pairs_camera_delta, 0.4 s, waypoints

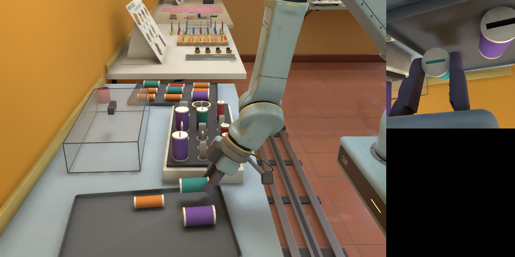R 34 122 807, -51 79 33, 8 43 -90, 30. Base. Camera 514, 0 -90 -43

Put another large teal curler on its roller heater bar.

position x=-8 y=-75 z=-7 rotation rx=-2.3 ry=+25.5 rz=-8.3 grip=-10
